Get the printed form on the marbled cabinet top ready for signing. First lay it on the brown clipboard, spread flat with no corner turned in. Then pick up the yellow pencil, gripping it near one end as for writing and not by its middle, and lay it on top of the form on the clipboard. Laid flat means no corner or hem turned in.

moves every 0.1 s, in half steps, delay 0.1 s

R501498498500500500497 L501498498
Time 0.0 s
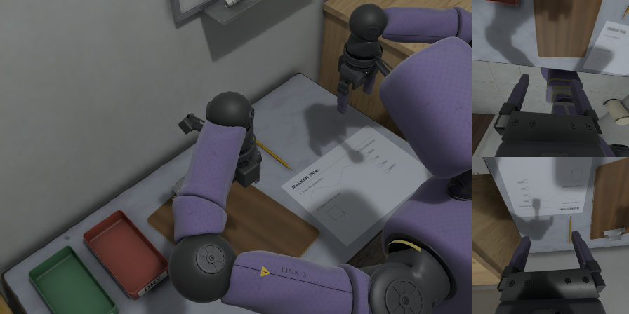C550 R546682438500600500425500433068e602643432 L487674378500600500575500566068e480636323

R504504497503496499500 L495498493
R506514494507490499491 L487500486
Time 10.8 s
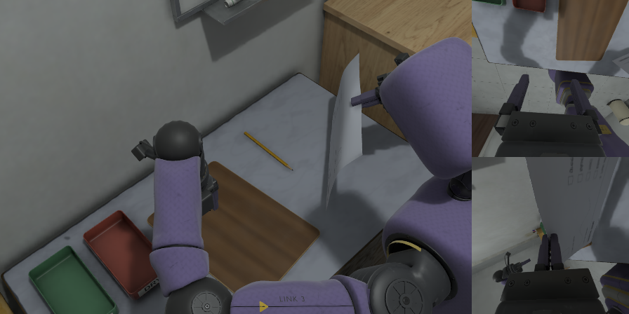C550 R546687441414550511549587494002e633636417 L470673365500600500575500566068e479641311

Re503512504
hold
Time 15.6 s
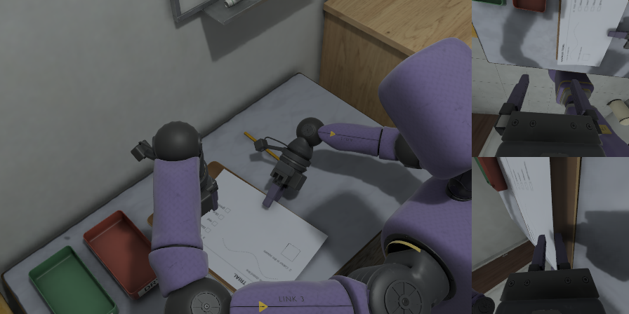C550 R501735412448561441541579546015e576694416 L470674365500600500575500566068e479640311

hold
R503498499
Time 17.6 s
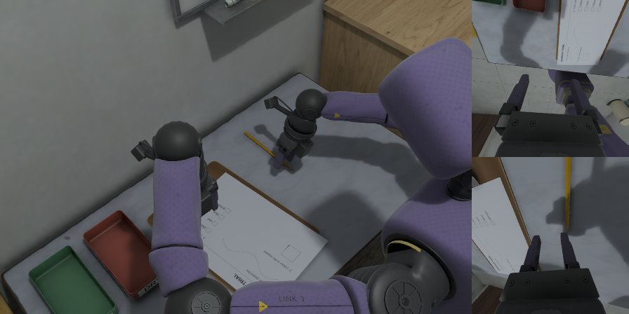C550 R511730439472596499570521568033e579681425 L470674365500600500575500566068e479640311

R508500527524508488500
R508500520518506492500
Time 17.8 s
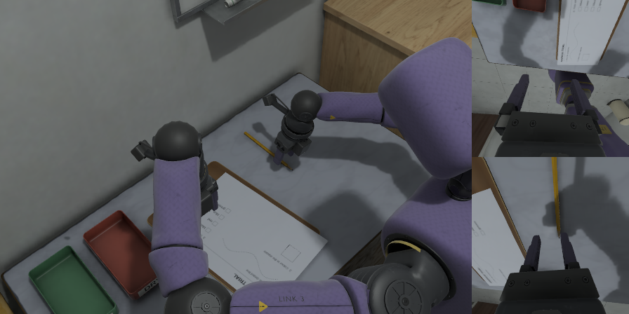C550 R511730443478597511573509567033e577680425 L470674365500600500575500566068e479640311

R504498509510502494500
hold
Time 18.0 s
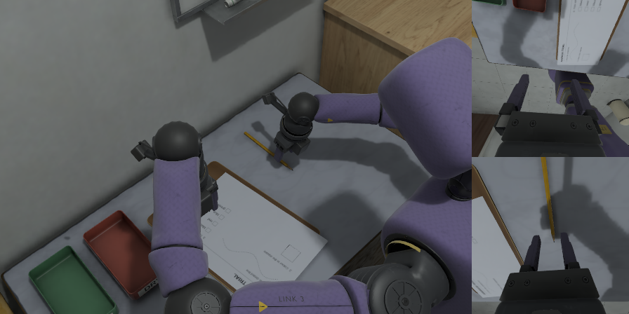C550 R512730446482597518575502566033e576680425 L470674365500600500575500566068e479640311

R503498499
hold
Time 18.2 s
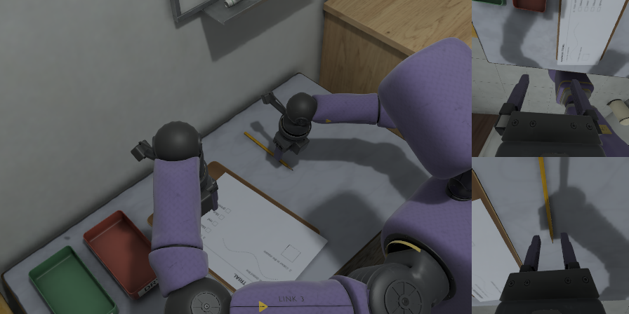C550 R511730446483597520575500566033e575679425 L470674365500600500575500566068e479640311

R503502499
R504516497
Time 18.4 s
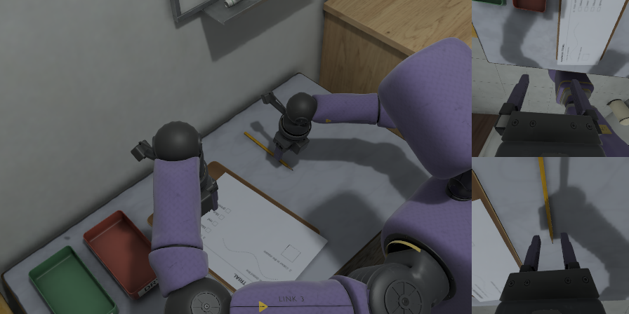C550 R511730446483597520575500566033e575679425 L470674365500600500575500566068e479640311

R504530497500500500497
R504536497
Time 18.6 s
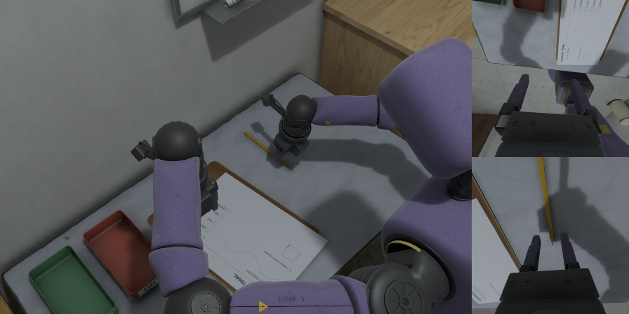C550 R512733446483597520575500566033e575680424 L470674365500600500575500566068e479640311

R504534497
R504520497
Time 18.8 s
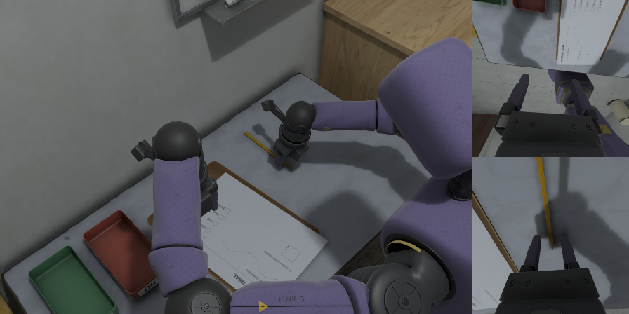C550 R512737446483597520575500566030e574682423 L470674365500600500575500566068e479640311

hold
hold
